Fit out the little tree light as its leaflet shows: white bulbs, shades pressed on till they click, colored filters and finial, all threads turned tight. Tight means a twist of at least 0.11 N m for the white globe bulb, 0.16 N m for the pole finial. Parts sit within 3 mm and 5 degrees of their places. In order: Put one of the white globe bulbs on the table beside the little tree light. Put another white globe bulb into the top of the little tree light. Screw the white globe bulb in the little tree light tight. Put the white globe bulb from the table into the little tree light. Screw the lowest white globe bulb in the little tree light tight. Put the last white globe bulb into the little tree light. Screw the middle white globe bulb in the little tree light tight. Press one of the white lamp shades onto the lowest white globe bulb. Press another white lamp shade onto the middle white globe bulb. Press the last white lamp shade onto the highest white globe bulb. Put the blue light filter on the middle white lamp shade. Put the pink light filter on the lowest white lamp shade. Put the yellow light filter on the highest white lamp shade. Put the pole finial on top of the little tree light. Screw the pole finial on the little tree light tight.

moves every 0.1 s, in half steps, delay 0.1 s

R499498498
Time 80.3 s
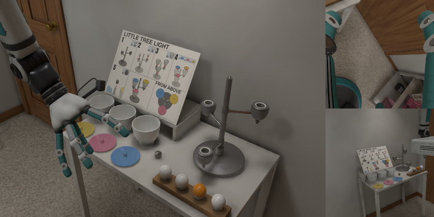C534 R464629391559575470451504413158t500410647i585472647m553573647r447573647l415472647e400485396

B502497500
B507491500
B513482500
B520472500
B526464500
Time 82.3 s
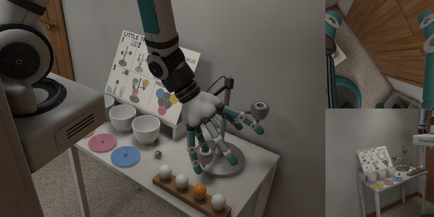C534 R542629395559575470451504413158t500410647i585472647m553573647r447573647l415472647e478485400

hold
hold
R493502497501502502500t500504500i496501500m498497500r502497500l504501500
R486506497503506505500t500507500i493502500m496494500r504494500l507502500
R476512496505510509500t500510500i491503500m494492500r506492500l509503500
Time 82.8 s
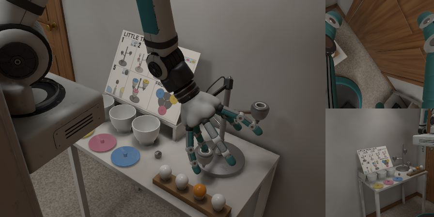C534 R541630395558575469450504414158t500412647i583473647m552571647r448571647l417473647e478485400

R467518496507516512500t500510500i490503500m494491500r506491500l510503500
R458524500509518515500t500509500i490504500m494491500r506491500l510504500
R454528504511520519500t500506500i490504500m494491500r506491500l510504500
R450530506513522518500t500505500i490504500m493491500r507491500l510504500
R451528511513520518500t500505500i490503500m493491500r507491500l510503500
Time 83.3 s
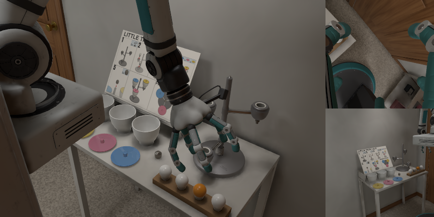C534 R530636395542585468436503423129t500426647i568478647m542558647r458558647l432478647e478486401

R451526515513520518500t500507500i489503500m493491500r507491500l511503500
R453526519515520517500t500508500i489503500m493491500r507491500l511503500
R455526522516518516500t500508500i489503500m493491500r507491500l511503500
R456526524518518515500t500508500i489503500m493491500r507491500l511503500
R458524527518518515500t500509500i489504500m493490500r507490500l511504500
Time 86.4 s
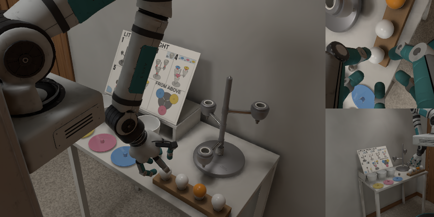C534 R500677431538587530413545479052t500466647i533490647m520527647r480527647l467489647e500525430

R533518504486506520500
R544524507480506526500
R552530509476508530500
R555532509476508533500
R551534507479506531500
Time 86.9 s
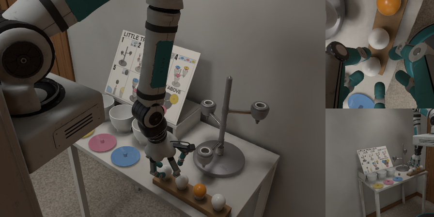C534 R510684432521597515405524479052t500466647i533490647m520527647r480527647l467489647e501522425

R540536504482506525500
R524538502487504517500
R514538501493502511500
R506534499
R501526497
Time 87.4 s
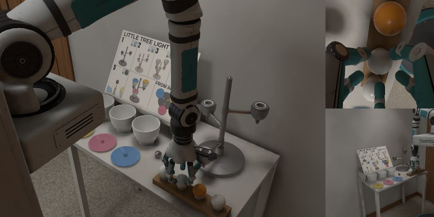C534 R519694433500600500402500482052t500466647i533490647m520527647r480527647l467489647e506531425

R499516498
R497508499
R500502500
hold
hold
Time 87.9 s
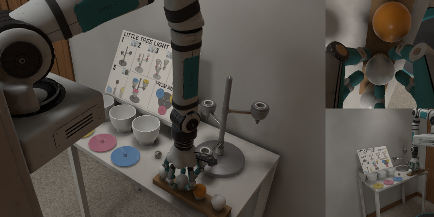C534 R519699433500600500402500482052t500466647i533490647m520527647r480527647l467489647e508535425

hold
hold
hold
R496498498
hold
hold
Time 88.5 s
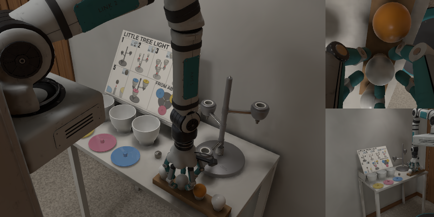C534 R519699433500600500402500482052t500466647i533490647m520527647r480527647l467489647e508535425

hold
Rt500504500i497501500m498497500r502497500l503501500
Rt500506500i495501500m497496500r503496500l505501500
Rm497496500r503496500
Rt500506500i495502500m497496500r503496500l505502500
Rt500505500i495502500m497496500r503496500l505502500
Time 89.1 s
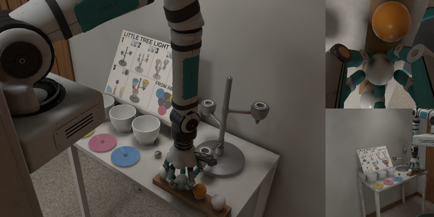C534 R519699433500600500402500482044t500471647i529490647m518524647r482524647l471490647e508535425

Rt500501500i495502500m499499500r502498500l505502500
Rt500503499i497501499m498497499r502497499l503501499
R499500498t500506497i493502496m495493496r505493496l507502496
Rt500510496i489504494m492489494r507489494l511504494
Rt500510496i488504494m491488494r508488494l512504494
Rt500510496m492489494
R500500500r507489494
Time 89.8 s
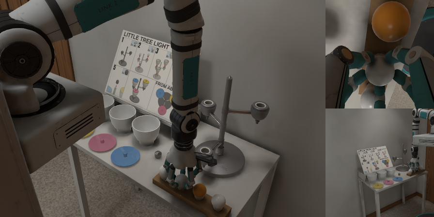C534 R519699433500600500402500482039t500473647i526491646m516523647r484522647l474491646e508535425

hold
R499500498
R499498498
R499492498
R499478498
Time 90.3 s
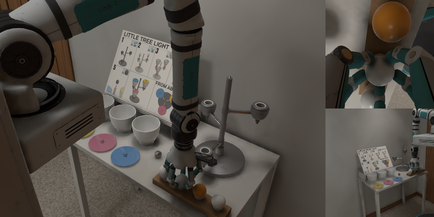C534 R519699433500600500402500482039t500473647i526491646m516522646r484522646l474491646e508535425

R499464498
R504450500
R510436501500498500500
R518426503
R530420508500496500500
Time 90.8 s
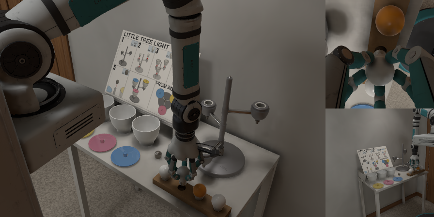C534 R520690433500600500402501482038t500473647i526491646m516522646r484522646l474491646e505525423

R544420511500494500500
R556422516498494501500
R567430518498496501500
R577442519500496500500
R577456519500496500500
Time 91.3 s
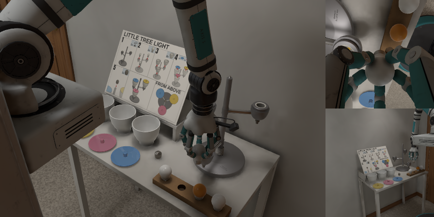C534 R534667437500600500403500477038t500473647i526491646m516522646r484522646l474491646e499510417

R570468519500496500500
R555480514
R536490509500498500500
R519494505
hold
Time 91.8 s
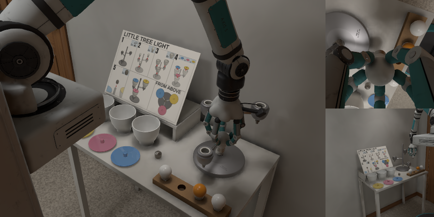C534 R551659441500600500403500474038t500473647i526491646m516522646r484522646l474491646e501512415

R499498498
hold
hold
R497504499
R497514499
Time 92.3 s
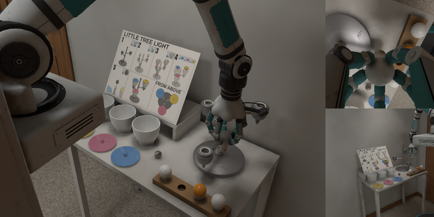C534 R552659441500600500403500474038t500473647i526491646m516522646r484522646l474491646e501512415

R496524500
R496532500i489505495m494489495l511505495
R497534502
R498530501
R497524499
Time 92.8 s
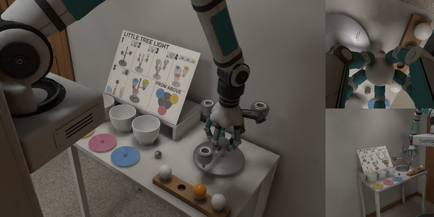C534 R551667442500600500403500474039t500473647i526491646m516522646r484522646l474491646e504517417

R496518498
R499514498
R499512498
R499508498
R499502498500502500500
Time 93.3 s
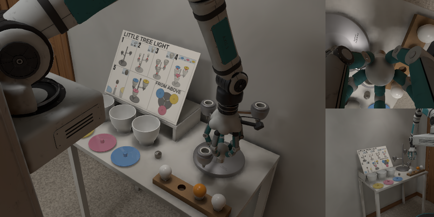C534 R551672442500600500403500474039t500473647i526491646m517522646r484522646l474492646e506521418

R499500498500518500500
R497498499502540499500
R497498499502568499500
R499498498500590500500
R500498500500600500500
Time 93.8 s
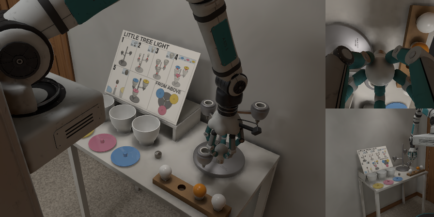C534 R551673442500600500400500505039t500473647i526491646m517522646r484522646l474492646e506522418

R500498500500602500500
R499498498500602500500
R499500498500602500500
R497500499500602500500
R497498499500602500500
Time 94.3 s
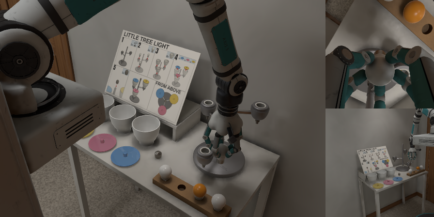C534 R551673442500600500448500585039t500473647i526491646m517522646r484522646l474492646e506522418

R499498498500600500500
R499498498500600500500
R499498498500602500500
R497498499500602500500
R497498499500602500500
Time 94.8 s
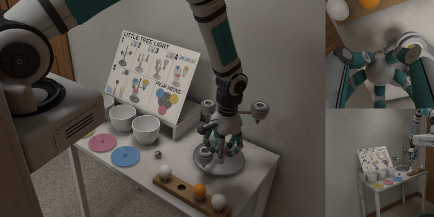C534 R551673442500600500541500591039t500473647i526491646m517522646r484522646l474492646e506522418

R499498498500602500500
R499500498500602500500
R499500498502602499500t500510495m493489495r506489495l511503495
R499498498502602499500
R499496498500602500500
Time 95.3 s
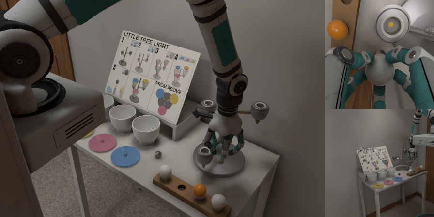C534 R551673442500600500599500516039t500473647i526491646m517522647r484522646l474491646e506522418

R497498499500602500500
R497498499500602500500
R499498498500602500500
R499498498500600500500
R499498498500596500500
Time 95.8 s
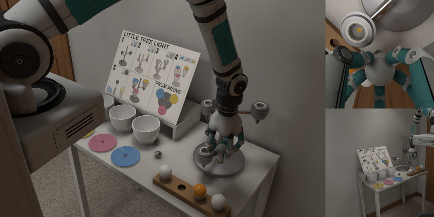C534 R551673442500600500568500427039t500474646i526492646m516523647r484522646l474491646e506522418

R499498498500562500500
R497498499502522499500
hold
R499496498500500500500
hold
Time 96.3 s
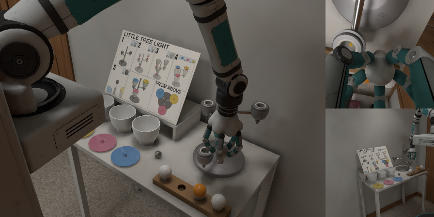C534 R551673442500600500527500404039t500474646i526492646m516523647r484522646l474491646e506522418

hold
R499498498500498500500t500508497i491504497m494491496r506491496l509504497
R499500498500496500500t500503499i497501499m498496499r502497499l503501499
R497500499500496500500t500499500i501500500m501500500r499500500l499500500
R497498499500494500500
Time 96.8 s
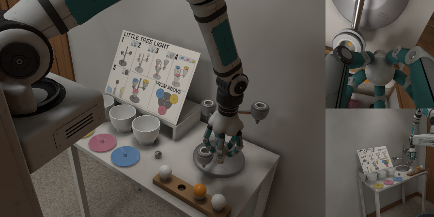C534 R551673442500600500529500404039t500473647i526492647m517523647r484523647l473491647e506522418

R499498498500490500500t500499500m500501500r499500500
R499498498500480500500i501500500m500501500r500501500l499500500
R499498498500446500500t500498500i502499500m501502500r499502500l498499500
R497498499500414500500t500495499i505498499m503504499r497504499l495498499
R497498499502402499500i504499500m502503500l496499500
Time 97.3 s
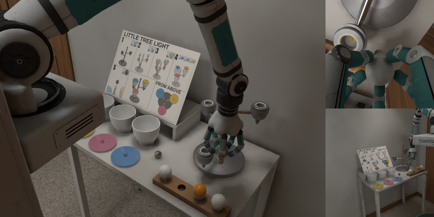C534 R551673442499600500550500413043t500471647i528491647m517525647r482524647l471491647e506522418

R499498498502400499500t500497500i502499500m502502500r498502500l498499500
R499498498500400500500
R499498498500398500500
R499498498500398500500
R499498498500400500500
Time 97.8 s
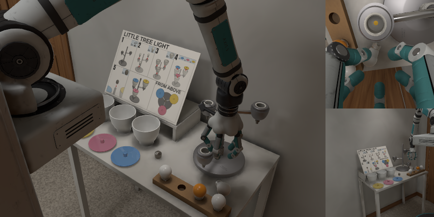C534 R551673442500600500600500491051t500467647i532489646m520527647r480527647l468489646e506522418

R500498500500400500500
R497498499500398500500
R497498499500398500500
R499498498500400500500
R499498498500400500500
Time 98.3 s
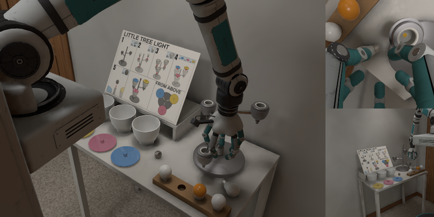C534 R551673442500600500563500578051t500467647i531489646m520527647r480527647l468489646e506522418

R499498498500398500500
R497498499500398500500
R497498499502400499500
R499498498502400499500
R499498498500398500500
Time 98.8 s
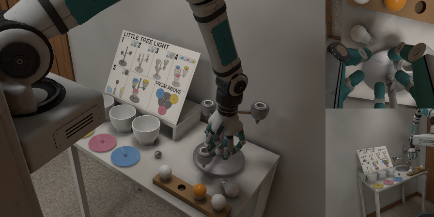C534 R551673442500600500481500598051t500467647i531489646m520527647r480527647l468489646e506522418

R500498500500398500500
R499498498500400500500
R499498498500400500500
R499498498500406500500
R497498499500442500500
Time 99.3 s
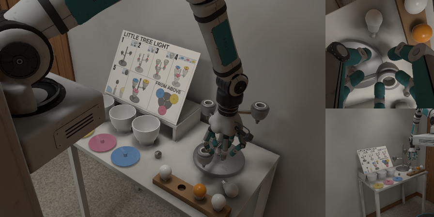C534 R551673442500600500405500530051t500467647i531489646m520527647r480527647l468489646e506522418

R497498499502480499500
hold
hold
R496500489502502496500t500499500i501500500r500501500l499500500
R489500478504504491500
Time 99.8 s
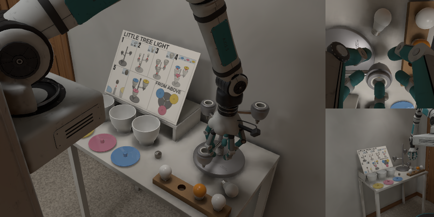C534 R551673442500600500400500504051t500467647i531489646m520527647r480527647l468489646e506522418

R480500463507508484500
R474502448511510479500i501500500
R466506432514514473500
R460508421517516466500
R458508418516518465500
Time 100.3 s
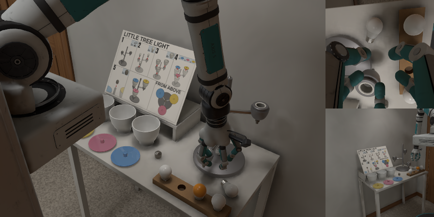C534 R546674431517598508402516513052t500466647i533489646m520527647r480528647l467489646e506516412

R461508419516520465500
R465508430513518467500
R471506443510514473500
R480504458506510483500
R487502475504506488500
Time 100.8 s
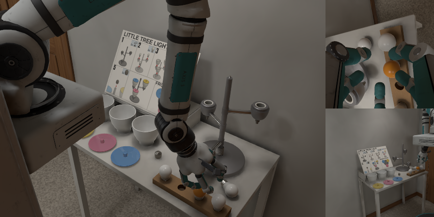C534 R536676411547587515415541532052t500466647i533489646m520527647r480528647l467489646e511520403

R494502490
R498500497
R499498498499500498500
hold
hold
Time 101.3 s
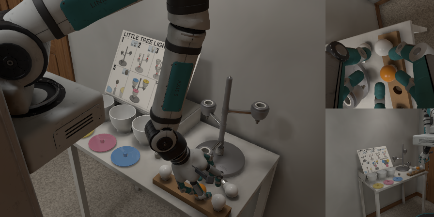C534 R535677408552584515418545535052t500466647i533489646m520527647r480528647l467489646e513523401

R501502502500502504500
R505506501499504510500
R514510503499504517500
R520516507498506524500
R526522508495510531500
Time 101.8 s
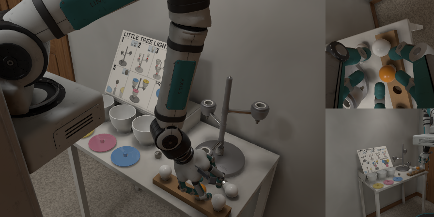C534 R536678408548586514416541536052t500466647i533489646m520527647r480528647l467489646e513522401

R529524510494512536500
R531526512493514539500
R529528510490512538500
R527530510492510533500
R521530508493510527500
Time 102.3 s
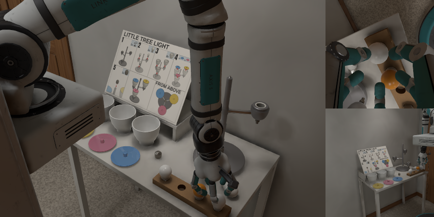C534 R543685411520598506412515544052t500466647i533489646m520527647r480528647l467489646e514525402

R514532503495508519500
R507534500497504511500
R502532499
R499526498498500501500
R497518499
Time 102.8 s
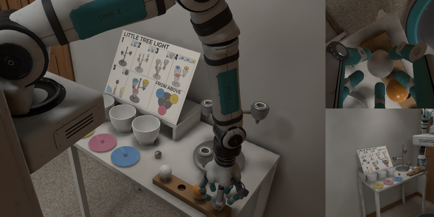C534 R547696412500600500413500550052t500466647i533489646m520527647r480528647l467489646e518536403

R498510501
hold
hold
hold
Rt500504500i497501500m497496500r502497500l503501500
R496500498t500505500i495501500m497495500r503495500l504502500
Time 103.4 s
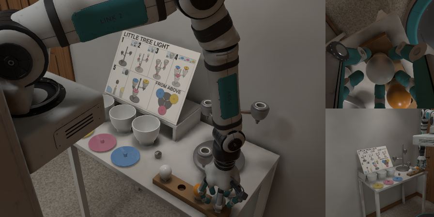C534 R547699412500600500413500550052t500466647i533489646m520527647r480528647l467489646e518539404

Rt500505500m497495500l504502500
R498502497t500505500i495501500m496495500r503495500l504502500
Rt500505500i495502500m496495500r503495500l505501500
Rt500501500m499499499r502498500l505501500
R497492499t500502499i498501499m498497498r502497498l502500499
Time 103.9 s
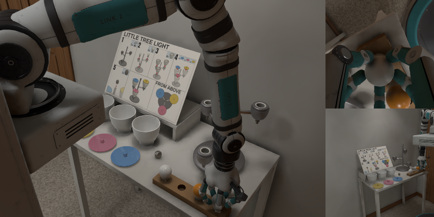C534 R547699412500600500413500550040t500472647i527491647m516522648r483523648l472491647e519539404

R497484499t500506497i494502497m495493496r505493496l506502497
R498470501t500510496i489503495m492489494r508490494l510504495
R499456503t500510495i488504494m491488493r508489494l512504494
R506440510500494500500t500510496m492488494l511504495
R511428519500488500500
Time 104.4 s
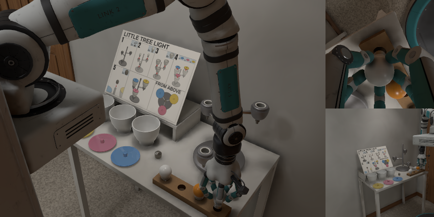C534 R547692412500600500413500549038t500472647i526491646m516521647r484522646l474491646e517534404

R518422531500484500500i489503495
R522420541501478502500
R528418551501474502500
R533416555500474500500
R533418559500474500500
